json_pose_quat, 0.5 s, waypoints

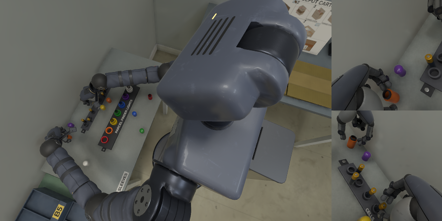R 609 7 917, 0 1 -100, 87 50 1, 19, tips 15 30 124, 24 63 125, 6 65 125, -10 40 65, -21 39 59. L 639 228 896, 0 0 -100, -94 34 0, 35, tips 15 -21 124, 24 -72 125, 6 -72 125, -10 -40 66, -22 -39 59. Base. Camera 96 153 1777, 14 -31 -94, -90 -44 0
{"right": {"position": [0.609, 0.007, 0.917], "rotation": [0.001, 0.500, 0.866, 0.003], "gripper": 0.019, "thumb": [0.015, 0.030, 0.124], "index": [0.024, 0.063, 0.125], "middle": [0.006, 0.065, 0.125], "ring": [-0.010, 0.040, 0.065], "little": [-0.021, 0.039, 0.059]}, "left": {"position": [0.639, 0.228, 0.896], "rotation": [0.001, -0.574, 0.819, 0.001], "gripper": 0.035, "thumb": [0.015, -0.021, 0.124], "index": [0.024, -0.072, 0.125], "middle": [0.006, -0.072, 0.125], "ring": [-0.010, -0.040, 0.066], "little": [-0.022, -0.039, 0.059]}, "base": [0.000, 0.000, 0.000]}

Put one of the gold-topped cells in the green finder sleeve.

{"right": {"position": [0.610, 0.007, 0.915], "gripper": 0.017, "thumb": [0.015, 0.031, 0.125], "index": [0.023, 0.061, 0.125], "middle": [0.006, 0.061, 0.125], "ring": [-0.010, 0.040, 0.066], "little": [-0.021, 0.039, 0.060]}, "left": {"little": [-0.021, -0.039, 0.059]}}
